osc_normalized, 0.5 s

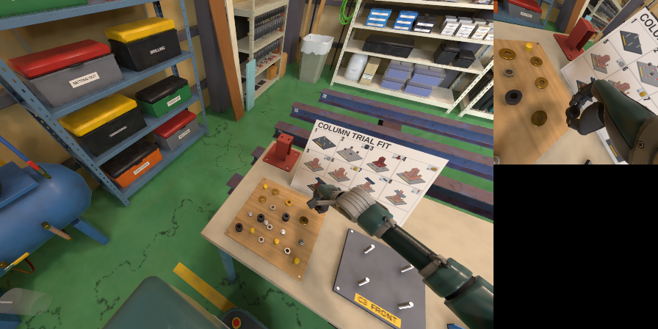R 566 -3 926, 1 0 -100, 85 52 1, 20, tips 15 27 124, 24 62 126, 6 62 125, -10 41 57, -22 42 51. Base. Head 32 48. Camera 122 39 1559, 57 35 -75, 52 -85 0

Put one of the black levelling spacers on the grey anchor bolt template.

[-0.117, -0.667, 0.188, 0.001, -0.001, -0.123, 0.90, 0.000, 0.000, 0.000, 0.000, 0.000, 0.000, 0.000, 0.000, 0.000, 0.001, 0.017, -0.011, 0.000, 0.000, 0.000, 0.000, 0.000, 0.000, 0.000, 0.000]
